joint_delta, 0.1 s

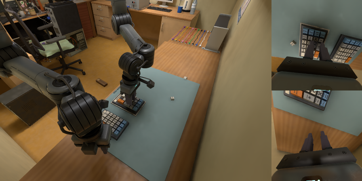R joints -14 2 -1 108 19 -95 43, 348 -271 100, 0 0 -100, 87 49 0, 28. L joints 5 0 -36 85 -70 -87 -71, 304 -13 65, 0 0 -100, 4 -100 0, 22. Torso joints 626. Base. Camera 526 -348 537, -35 61 -71, 85 52 2

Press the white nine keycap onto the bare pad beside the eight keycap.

R500500500499500501500500 L493497577504531483453506 B500500500
